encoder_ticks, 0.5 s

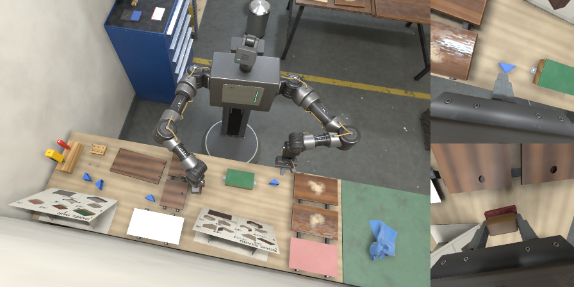R joints 98 18 -114 79 -70 11 59, 597 -193 102, 0 -1 -100, -100 -4 0, 56. L joints 95 46 -98 133 -84 -21 -3, 467 281 142, 34 0 -94, 0 -100 0, 0. Torso joints 734. Base. Camera 927 -69 1518, -40 -3 -92, -11 99 1
3163,2256,748,2944,1248,2176,2714,56,3124,2572,936,3567,1097,1812,2014,0,734,0,0,2048

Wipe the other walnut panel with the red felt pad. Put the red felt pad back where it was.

3165,2255,751,2951,1246,2174,2721,47,3126,2576,936,3575,1096,1812,2017,0,734,-29,-1,2107
